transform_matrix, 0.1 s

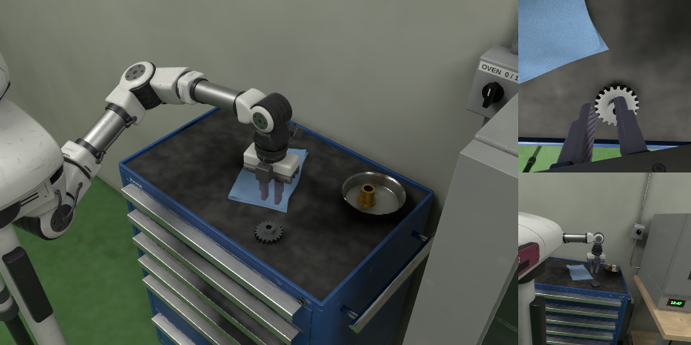R 620 -305 88, 1 -1 -100, 27 -96 1, 22. Camera -46 -884 903, 56 52 -65, 67 -74 -1
matrix: 0.964 0.266 0.006 0.620 0.266 -0.964 -0.007 -0.305 0.004 0.008 -1.000 0.088; gripper: 0.022

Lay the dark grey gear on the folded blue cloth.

matrix: 0.964 0.266 0.004 0.596 0.266 -0.964 -0.004 -0.323 0.003 0.005 -1.000 0.090; gripper: 0.055
